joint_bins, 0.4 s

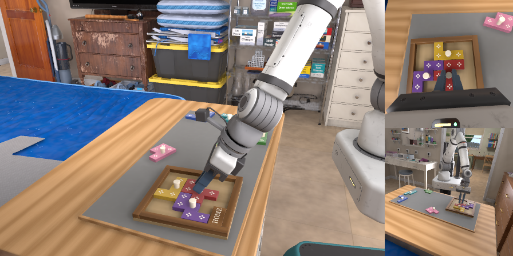R joints -35 29 120 107 -20 108, 546 249 45, 52 -4 -85, -10 -99 -1, 14. Torso joints 391. Camera 475 838 462, 13 -90 -42, -99 -15 0

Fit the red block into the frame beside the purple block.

128 128 128 127 128 129 67 128
